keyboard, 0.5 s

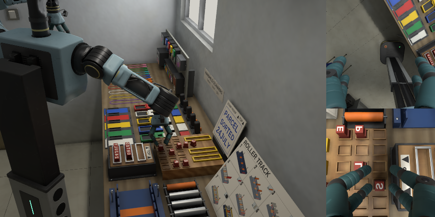R 7 851 1189, 8 89 -46, -98 -1 -18, 30, tips 19 -23 131, 19 23 131, -19 23 131, -19 -23 131. L -511 447 1473, 0 100 0, 91 0 -42, 112, tips 19 66 131, 19 -66 131, -19 -66 131, -19 66 131. Base. Camera 911, 1 49 87, 100 -2 0

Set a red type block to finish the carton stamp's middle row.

R> d2 f7 w1
